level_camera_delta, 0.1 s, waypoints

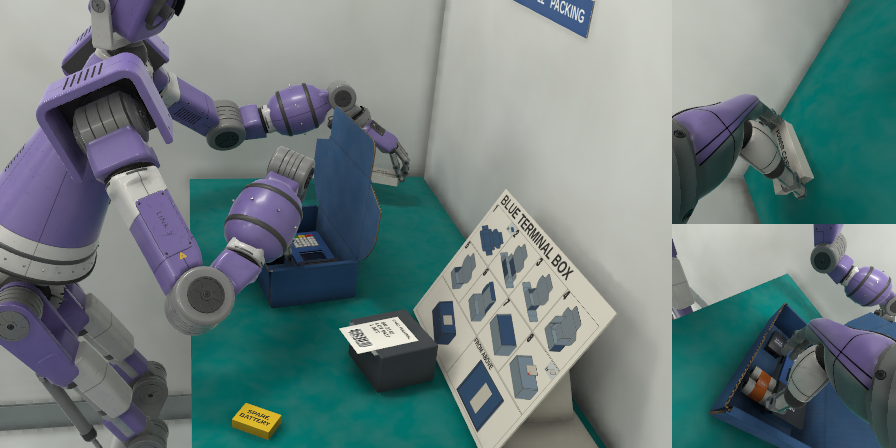R -61 715 1344, 16 99 5, -31 0 95, 68, tips 15 5 124, 21 88 126, 4 88 125, -13 88 122. L 159 740 1779, 8 98 18, -96 3 26, 93, tips 14 7 124, 21 -102 125, 4 -100 125, -13 -99 122. Base. Camera 1646, 3 45 89, 100 -6 0

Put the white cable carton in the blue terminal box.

R507488434499512503499t500500500i500501500m500500500r500500500 L428479501502501500485t500484503i500506501m500503500r500501501 B500500500
